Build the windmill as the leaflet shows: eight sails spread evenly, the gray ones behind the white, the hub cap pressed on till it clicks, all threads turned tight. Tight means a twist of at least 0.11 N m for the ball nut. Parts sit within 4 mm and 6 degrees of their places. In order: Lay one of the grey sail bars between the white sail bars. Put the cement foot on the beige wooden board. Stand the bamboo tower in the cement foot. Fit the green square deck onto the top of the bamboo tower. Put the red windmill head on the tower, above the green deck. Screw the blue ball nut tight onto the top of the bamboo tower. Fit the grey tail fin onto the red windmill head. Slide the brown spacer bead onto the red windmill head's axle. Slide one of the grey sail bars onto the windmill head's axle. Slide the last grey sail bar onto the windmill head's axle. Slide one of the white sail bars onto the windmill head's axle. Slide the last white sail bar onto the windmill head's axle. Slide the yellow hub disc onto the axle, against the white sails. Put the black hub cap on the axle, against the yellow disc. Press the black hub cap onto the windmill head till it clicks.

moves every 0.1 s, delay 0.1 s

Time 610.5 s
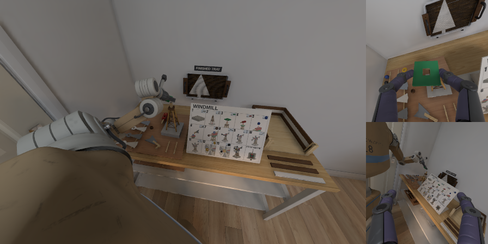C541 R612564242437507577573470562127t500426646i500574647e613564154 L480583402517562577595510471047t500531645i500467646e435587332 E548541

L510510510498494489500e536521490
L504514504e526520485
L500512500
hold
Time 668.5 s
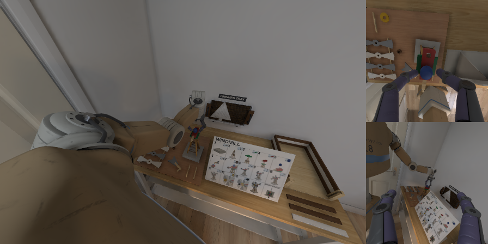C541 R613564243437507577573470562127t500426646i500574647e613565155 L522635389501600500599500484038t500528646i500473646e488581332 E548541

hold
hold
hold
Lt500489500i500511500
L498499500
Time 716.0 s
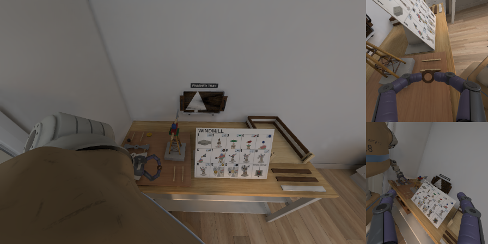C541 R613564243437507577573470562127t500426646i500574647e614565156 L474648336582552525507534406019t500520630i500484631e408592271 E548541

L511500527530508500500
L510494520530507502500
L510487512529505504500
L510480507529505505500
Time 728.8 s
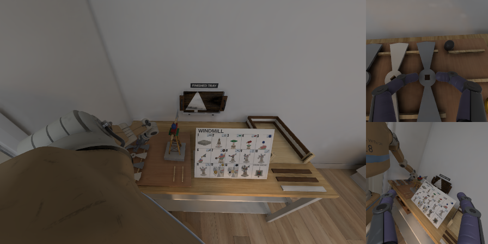C541 R613564243437507577573470562127t500426646i500574647e613565156 L417673385436576502503500600030t500524630i500477631e440588333 E548541

Lt500497500i500505500
Lt500497500i500505500
L499498499t500497500i500505500
Lt500496500i500505500
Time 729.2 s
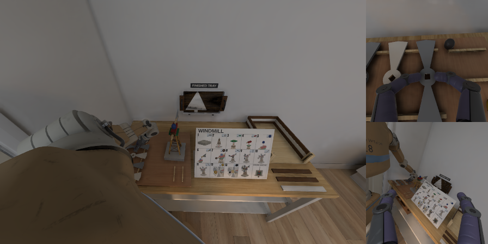C541 R613564243437507577573470562127t500426646i500574647e613565156 L417673385436577502503500600021t500521630i500483631e440588333 E548541

Lt500500499i500502499
Lt500498498i500506497
Lt500497497i500507496
Lt500494498i500508496
L500497499i500509496
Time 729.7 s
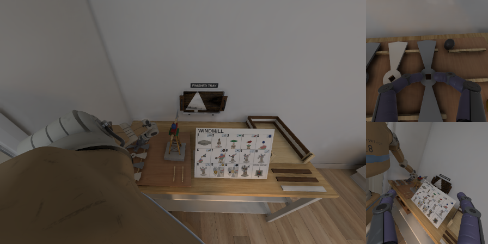C541 R613564243437507577573470562127t500426646i500574647e613565156 L417673385436577502503500600019t500521630i500484631e440588333 E548541

L500488499
L500478499t500494497
L499471499501499499500t500493496i500510495
L499471498503497498500t500492496i500512494
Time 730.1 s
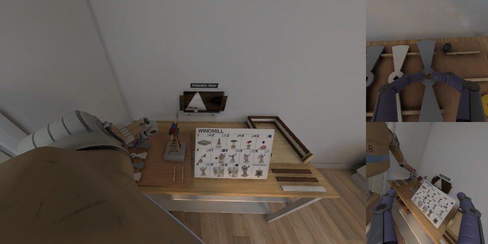C541 R613564243437507577573470562127t500426646i500574647e613565156 L418666385436577503503499600019t500520631i500484631e435589331 E548541

L501477498510494496500t500491495i500513493
L503484498517490494500t500490495i500514492
L506486497521487491500i500515492
L509485496523486489500t500489494i500516491
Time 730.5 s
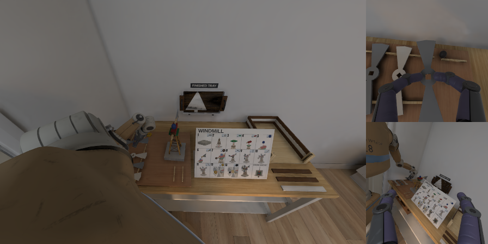C541 R613564243437507577573470562127t500426646i500574647e614565156 L419658385442581512490479597019t500520631i500484631e428592323 E548541

L513484494524487487500i500517491
L515484493523488485500t500488493i500517490
L518484492522488484500t500487493i500518490
L521483492521488483500i500519489
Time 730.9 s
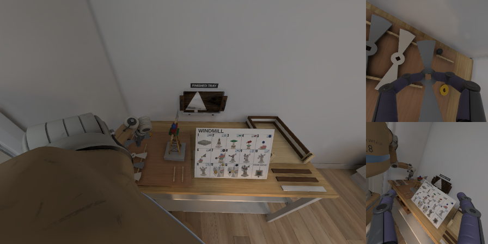C541 R613564243437507577573470562127t500426646i500574647e614565156 L426652384456585530465453581019t500520631i500484631e424598309 E548541

L523483491520489482500
L525483489519490480500
L526483487519490478500
L526484486518491477500e491501463
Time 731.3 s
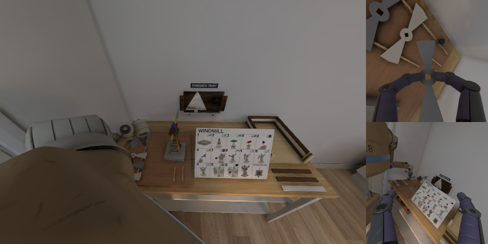C541 R613564243437507577573470562127t500426646i500574647e614565156 L436645380474583548439447559019t500520631i500484631e422602294 E548541

L526484485516492477500e492499463
L527484484514492476500e491496464
L527485483513493474500e494495463
L527485482512493473500e500497459
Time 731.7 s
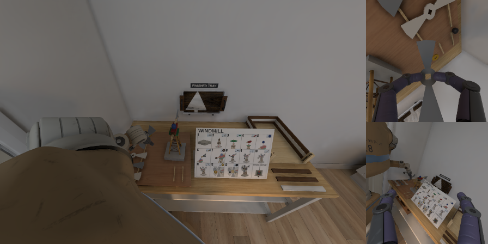C541 R613564243437507577573470562127t500426646i500574647e614565156 L449639374495577563417462540019t500520631i500484631e419601279 E548541

L526485481511494472500e506498458
L525485480509495472500
L524486479507495472500
L523487479506496471500
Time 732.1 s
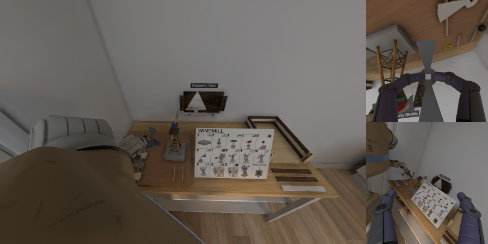C541 R613564243437507577573470562127t500426646i500574647e614565156 L460632366518565574404493529019t500520631i500484631e421599263 E548541

L522488479505497470500
L521489479503497470500
L520489480501498470500
L519490480500499470500
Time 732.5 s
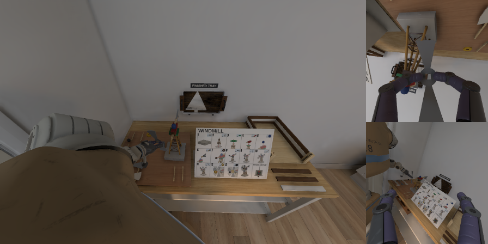C541 R613564243437507577573470562127t500426646i500574647e614565157 L470627358539550578409533524019t500520631i500484631e423594250 E548541

L518491481499499470500
L516491481497499470500
L515492483496500470500t500488493i500517490
L513493485495501470500t500490494i500515492
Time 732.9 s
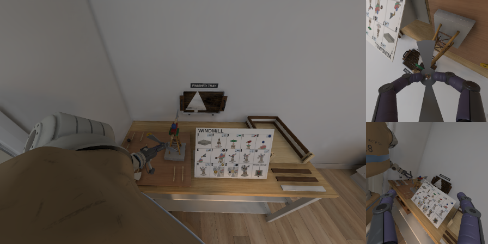C541 R613564243437507577573470562127t500426646i500574647e614565157 L478623350555532577430569521019t500520631i500484631e424590243 E548541

L512494487494502470500i500514493
L510494490493502471500t500493496i500510495
L508495494492502472500
L507496497491502472500
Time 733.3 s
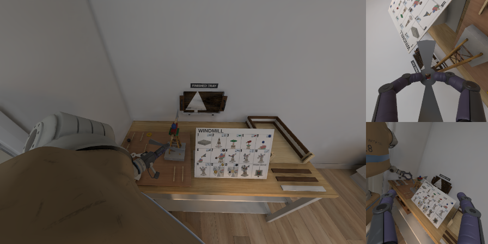C541 R613564243437507577573470562127t500426646i500574647e614565157 L483620345566514573465593513019t500520631i500484631e425590243 E548541

L504498502490502474500
L503498506491503477500
L502499510493502484500i500511494
L501499514496501491500i500510495
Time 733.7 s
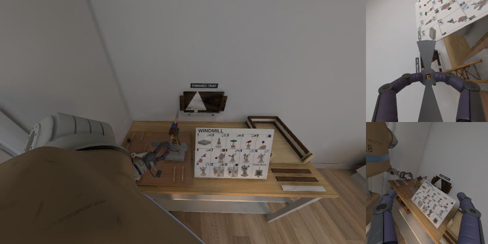C541 R613564243437507577573470562127t500426646i500574647e614565157 L485620347571501570497600502019t500520631i500484631e425594248 E548541

L501499516
L501499517
L500499511
hold
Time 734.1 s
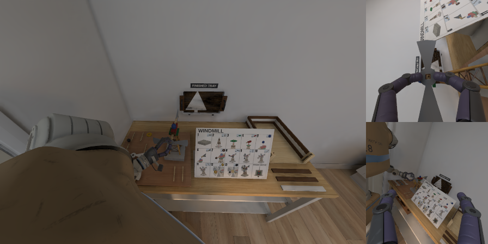C541 R613564243437507577573470562127t500426646i500574647e614565156 L486620353571500570500600500019t500520631i500484631e425597253 E548541

hold
hold
hold
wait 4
L498500501
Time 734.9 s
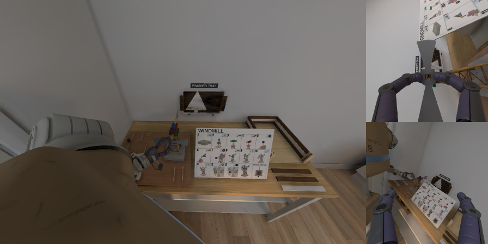C541 R613564243437507577573470562127t500426646i500574647e614565157 L486619353571500570500600500019t500520631i500484631e425597253 E548541

hold
hold
hold
L499499501499501500500
L500499502499503500500
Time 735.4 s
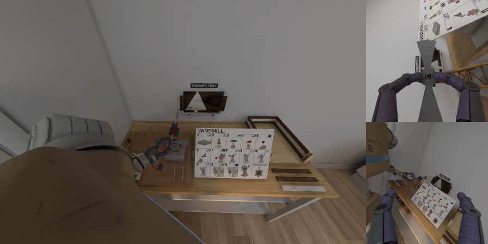C541 R613564243437507577573470562127t500426646i500574647e614565157 L486620354572500570500600500019t500520631i500484631e425597254 E548541

L500499504499503500500
L500500505499503500500
L500499506
L500499508500501501500
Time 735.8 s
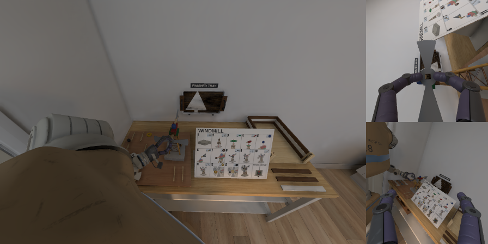C541 R613564243437507577573470562127t500426646i500574647e614565156 L487620355574501567499600499019t500520631i500484631e423598257 E548541

L500499509
L500499509
L500499507
L500499504
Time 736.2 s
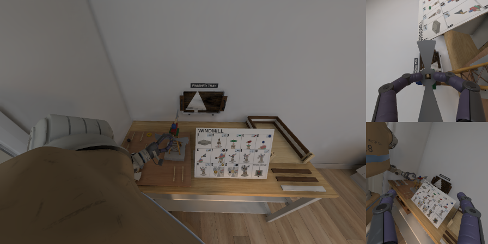C541 R613564243437507577573470562127t500426646i500574647e614565156 L487620359575502567499600499019t500520631i500484631e423599260 E548541

L499499502
L498499502
L498499503
L499499504
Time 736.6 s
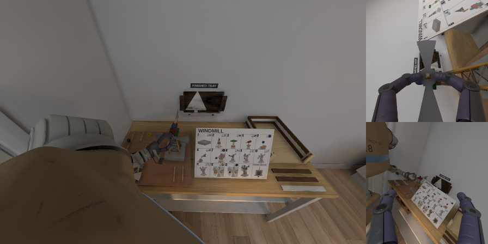C541 R613564243437507577573470562127t500426646i500574647e614565156 L487620360575502567499600499019t500520631i500484631e423599261 E548541

L500500508
L501500512
L501499512
L500499509
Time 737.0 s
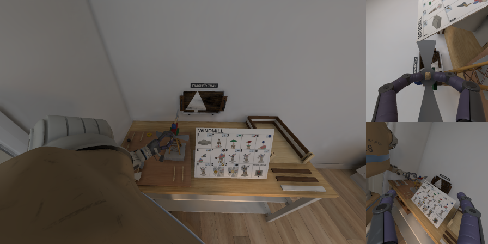C541 R613564243437507577573470562127t500426646i500574647e614565156 L488620364575502567499600499019t500520631i500484631e423601265 E548541

L499499505
hold
L499500500t500493496i500512493
Lt500491496i500514492
Lt500490495i500516491
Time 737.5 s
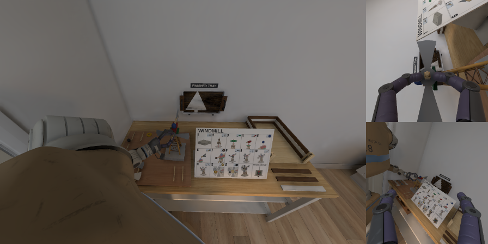C541 R613564243437507577573470562127t500426646i500574647e614565157 L488620365575502567499600499019t500520630i500484632e423601266 E548541

Lt500489494i500518489
Lt500491495i500515492
Lt500497499i500505498
Lt500501500i500499500
Lt500504500i500497500
Lt500506501i500495500
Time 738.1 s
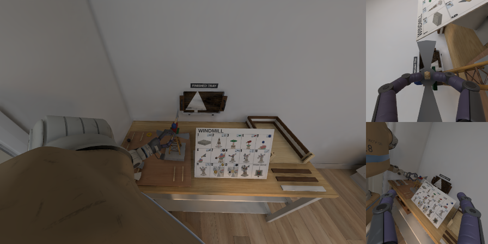C541 R613564243437507577573470562127t500426646i500574647e614565157 L488620365575502567498600499020t500520630i500483632e423601266 E548541

Lt500506500i500490499
Lt500503499i500492499
Li500496499
hold
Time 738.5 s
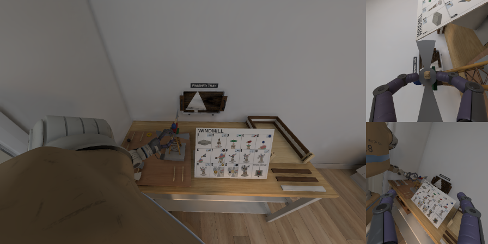C541 R613564243437507577573470562127t500426646i500574647e614565156 L488620365575502567499600499033t500526631i500476631e423601266 E548541

hold
hold
hold
hold
L496499492
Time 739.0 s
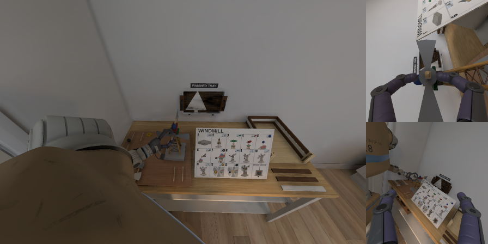C541 R613564243437507577573470562127t500426646i500574647e614565156 L488620365575502567499600499035t500526630i500475631e423601266 E548541

L493499484
L489499474
L486499468
L485499465e498485470
